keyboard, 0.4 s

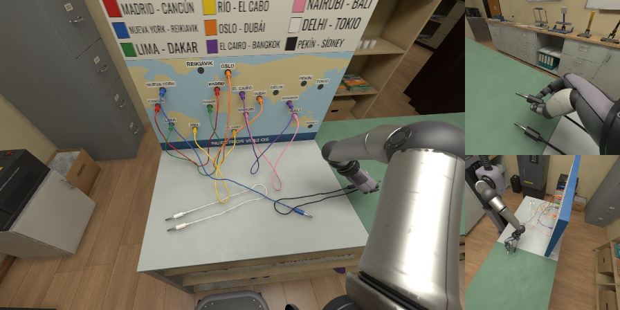R 471 539 333, 65 72 23, 33 0 -94, 5, tips 13 26 104, 13 50 105, 6 37 53, -9 36 47. Base. Head -6 49. Camera 609, 0 75 66, 100 0 0

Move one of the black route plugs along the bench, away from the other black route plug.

> d44 r86 s8 x5
